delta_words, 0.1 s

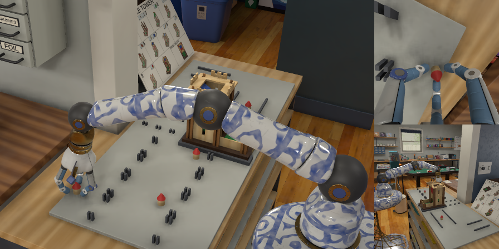R -265 960 1074, -15 99 6, -83 -16 54, 36, tips 0 -25 146, 22 13 147, -23 13 147. Base. Camera 991, 2 57 82, 100 -4 0

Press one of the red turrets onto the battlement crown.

R left 1 down 1 away 1 open 1t500499500i500500500m500501500 B500500500
